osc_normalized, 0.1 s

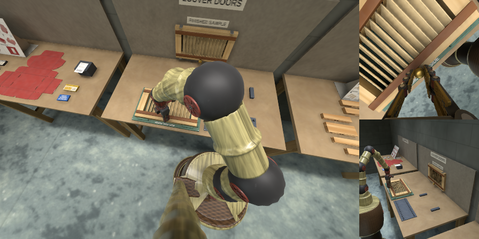R 370 377 72, 0 0 -100, -68 -73 0, 28. Base. Head 11 66. Camera 35 208 850, 40 7 -91, 19 -98 0

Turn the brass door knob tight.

[0.000, 0.000, 0.000, 0.001, 0.000, -0.319, 1.00, 0.000, 0.000, 0.000, 0.000, 0.000]
